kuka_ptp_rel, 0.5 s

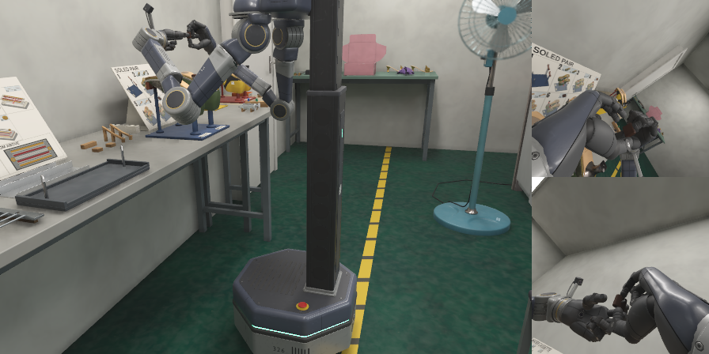R joints 34 14 -36 116 117 -42 -74, 438 -31 1233, 50 87 0, 0 0 100, 10, tips 17 29 107, 18 63 108, 6 45 63, -10 43 56, -22 42 51. L joints 35 52 -47 97 111 -60 44, 445 -13 1232, -50 -87 1, -87 50 1, 36, tips 15 -21 124, 24 -72 126, 6 -72 125, -10 -40 66, -22 -39 59. Torso joints 600. Base. Camera -371 1422 1203, 31 -89 -32, -95 -32 -3

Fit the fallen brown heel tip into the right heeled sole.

R: GRIP(0.0)
L: PTP_REL {A1 -1.11, A2 -0.40, A3 -1.21, A4 2.26, A5 -2.30, A6 2.53, A7 2.09}
L: GRIP(35.9)
